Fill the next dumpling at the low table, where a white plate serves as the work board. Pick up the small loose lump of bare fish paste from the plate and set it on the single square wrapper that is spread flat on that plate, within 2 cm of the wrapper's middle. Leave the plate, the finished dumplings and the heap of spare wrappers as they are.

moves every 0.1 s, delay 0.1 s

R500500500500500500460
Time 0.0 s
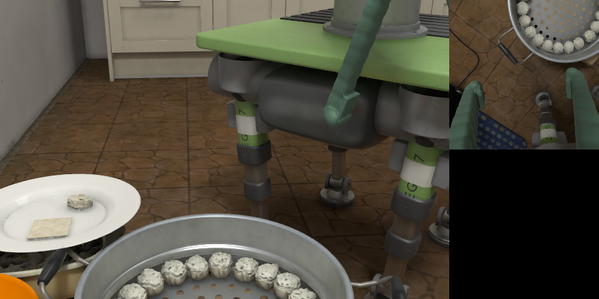C522 R552552387500600500424500565140e553373392

R491500499500501500460
R478500497500502500460
R464501497500503500500
R453502498500504500500
R448503500500504500460
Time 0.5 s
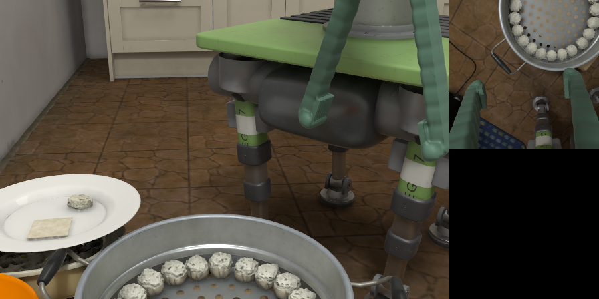C522 R538553386500600500427500568125e540374395

R447504502500504500460
R448505504499505500460
R448506507499505500460
R448507510500504500460
R449508513500504501460
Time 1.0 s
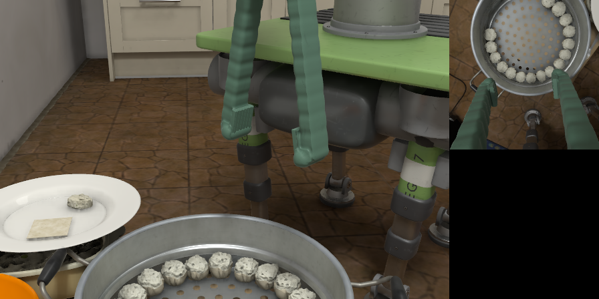C522 R509556389501600500433501574088e517378405

R450508516500504501465
R451509519500504501500
R451510520500504501500
R453511523500505501500
R454512525500505502500
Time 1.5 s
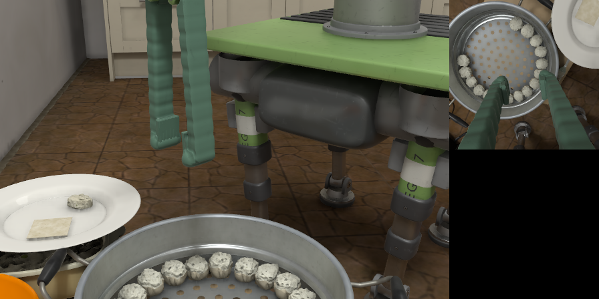C522 R482561399501600500439501579053e500386420

R456512526500504502500
R457512528500504501500
R458513530501505501500
R460514531501505501500
R462515532500504501500
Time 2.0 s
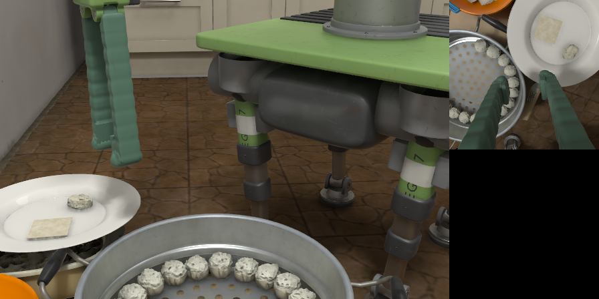C522 R458568415501600500446501584053e490397438

R464515533500504502500
R468514532500504502500
R473512528500503501500
R478511524500503501500
R486507516
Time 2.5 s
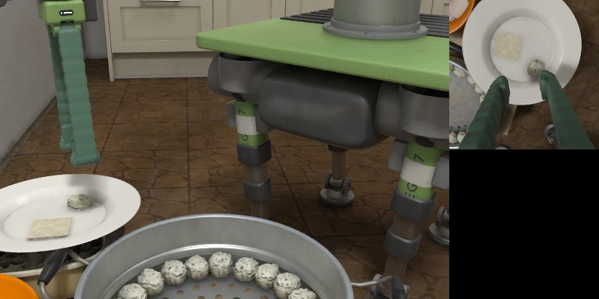C522 R442575431501600499452501588053e488411455

R495503507
hold
hold
hold
R500503500
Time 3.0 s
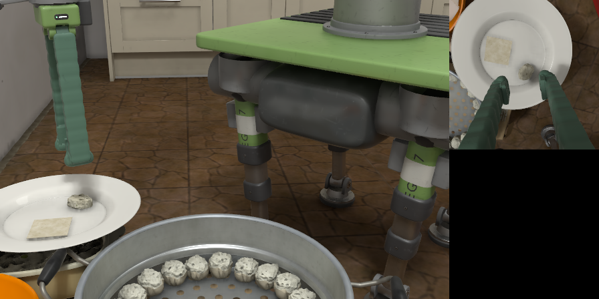C522 R441576433500600500453500588053e488412456

R500510500e502511500
R500518500e501519499
R500523500e501523499
R499521499e500520499
R500515499e496512497
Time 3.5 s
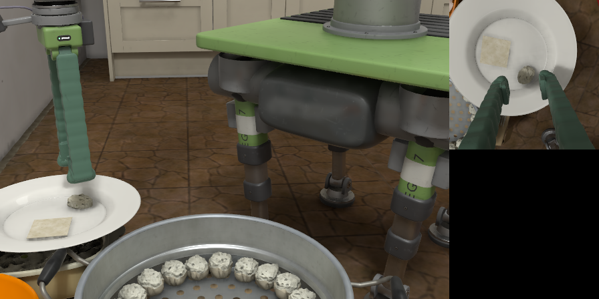C522 R441585433500600500453500588053e489422456

R499507500e496504498
hold
hold
hold
R501501500
